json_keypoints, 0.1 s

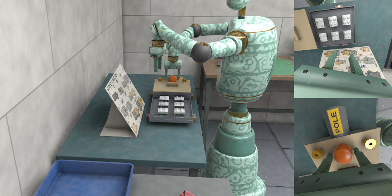R 441 24 121, 0 0 -100, -97 -26 0, 68. L 421 398 302, 0 0 -100, 7 100 0, 40. Base. Camera -67 1894 792, 32 -87 -39, -94 -35 0
{"right": {"points": [441.1, 23.7, 241.1, 483.5, 35.5, 121.1, 399.0, 12.6, 121.0]}, "left": {"points": [420.8, 397.8, 422.4, 422.8, 427.4, 302.3, 418.6, 367.7, 302.4]}, "base": [0.0, 0.0, 0.000]}

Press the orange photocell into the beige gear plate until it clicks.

{"right": {"points": [440.8, 23.6, 248.6, 483.0, 35.4, 128.6, 398.5, 12.5, 128.6]}, "left": {"points": [420.8, 397.7, 422.2, 422.7, 427.3, 302.2, 418.6, 367.5, 302.3]}, "base": [0.0, -0.1, 0.000]}
